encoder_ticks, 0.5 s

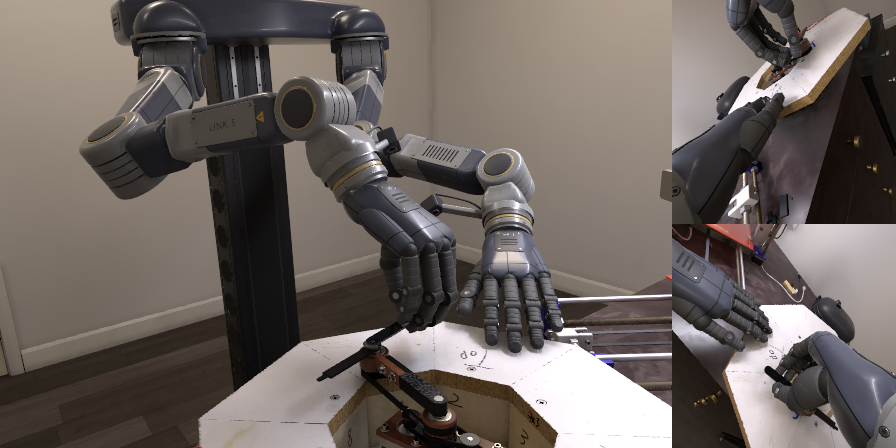R joints 29 69 -67 60 53 -61 7, 683 -181 128, 1 -5 -100, 95 31 0, 8, tips 15 35 124, 21 59 125, 4 59 124, -12 57 121, -28 57 109. L joints -34 59 63 43 -2 -55 -70, 679 -46 48, 18 -19 -96, -65 72 -26, 30, tips 55 -104 74, 27 -143 97, 4 -153 101, -18 -144 98, -40 -124 84. Torso joints 533. Camera 1065 -521 355, -81 53 -25, 56 83 -6
2377,2832,1281,2734,2651,1352,2129,8,15,35,124,21,59,125,4,59,124,-12,57,121,-28,57,109,1661,2720,2763,2532,2025,1417,1257,30,55,-104,74,27,-143,97,4,-153,101,-18,-144,98,-40,-124,84,533

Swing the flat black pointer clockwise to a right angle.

2295,2858,1274,2662,2510,1314,2410,0,16,49,119,20,51,123,4,55,123,-12,55,121,-28,57,109,1668,2724,2757,2513,1998,1415,1278,15,55,-104,74,27,-142,98,4,-142,113,-17,-143,100,-40,-125,84,532
